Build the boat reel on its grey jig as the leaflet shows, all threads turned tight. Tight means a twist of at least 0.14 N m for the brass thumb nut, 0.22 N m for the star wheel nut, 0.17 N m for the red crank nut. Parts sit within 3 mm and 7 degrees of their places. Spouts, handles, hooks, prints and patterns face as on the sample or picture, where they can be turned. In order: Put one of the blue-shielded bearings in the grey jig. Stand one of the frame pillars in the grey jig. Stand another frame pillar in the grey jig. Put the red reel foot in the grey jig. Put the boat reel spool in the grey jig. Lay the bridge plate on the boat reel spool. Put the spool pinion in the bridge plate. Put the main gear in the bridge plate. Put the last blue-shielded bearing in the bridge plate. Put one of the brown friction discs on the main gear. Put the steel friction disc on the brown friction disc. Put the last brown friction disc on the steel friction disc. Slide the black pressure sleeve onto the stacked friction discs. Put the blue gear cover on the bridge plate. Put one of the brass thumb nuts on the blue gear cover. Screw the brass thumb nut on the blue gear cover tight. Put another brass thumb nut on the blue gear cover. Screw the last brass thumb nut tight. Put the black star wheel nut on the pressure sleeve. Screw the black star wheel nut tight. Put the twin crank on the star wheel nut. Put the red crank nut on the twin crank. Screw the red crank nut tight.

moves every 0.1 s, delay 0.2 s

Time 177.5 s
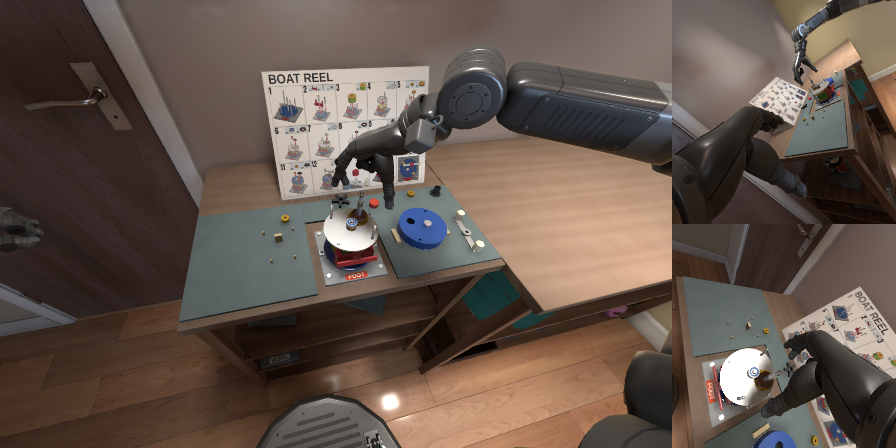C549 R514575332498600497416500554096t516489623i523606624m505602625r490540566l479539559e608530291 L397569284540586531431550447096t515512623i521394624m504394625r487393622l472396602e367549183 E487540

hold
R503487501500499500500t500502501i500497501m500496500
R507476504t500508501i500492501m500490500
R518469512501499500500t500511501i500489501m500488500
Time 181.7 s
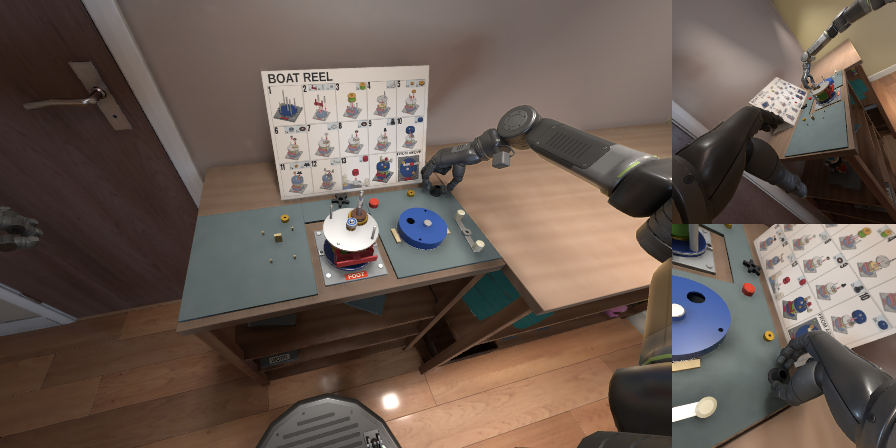C549 R573608375500600500413500549025t515527624i523567625m506567625r490541566l478539560e612550291 L397569284540587531431550447096t515512623i521394624m504394625r487393622l472396602e367549183 E487540

Rt500503500i500496500m500496500
Rt500503500i500496500m500496500
Rt500503500i500496500m500496500
Rt500503500i500496500m501496500
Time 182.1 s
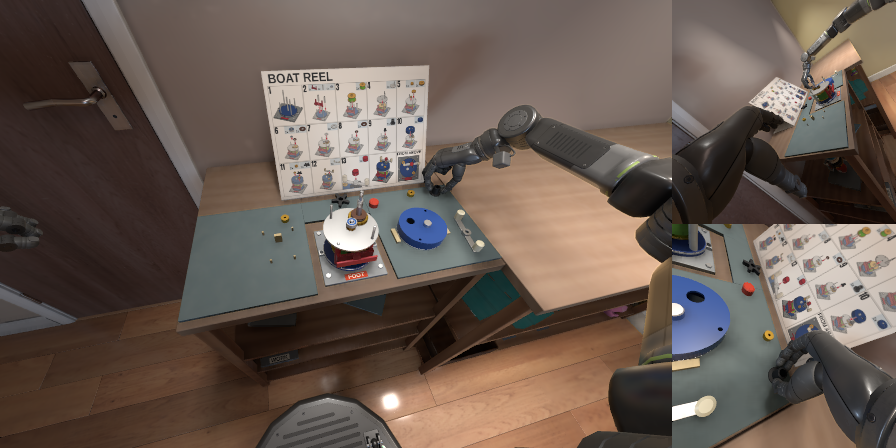C549 R573608375500600500413500549016t515531624i523561625m506562625r490541566l478539560e612550291 L397569284540587531431550447096t515512623i521394624m504394625r487393622l472396602e367549183 E487540

Rt500503500i500496500m501496500
Rt499499500i500495500m500501500
R500499499t500503499i500499499m500500499r500500499l500500499
Rt501508498i499499499m499498499r500500497l501500498
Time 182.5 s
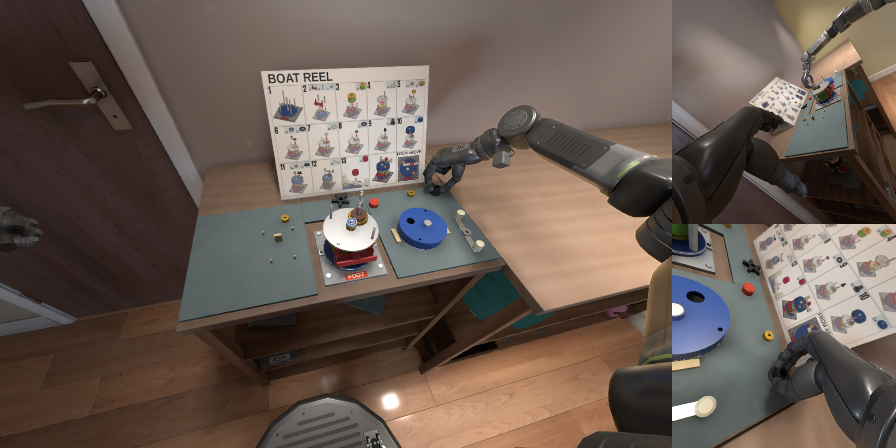C549 R573608375500600500413500549013t515530624i524558626m506560625r490541566l478539560e612550291 L397569284540587531431550447096t515512623i521394624m504394625r487393622l472396602e367549183 E487540

Rl501500497
Rt501505499r500500497
Ri500497499r500500497l501500497
Rt500504499r500500497
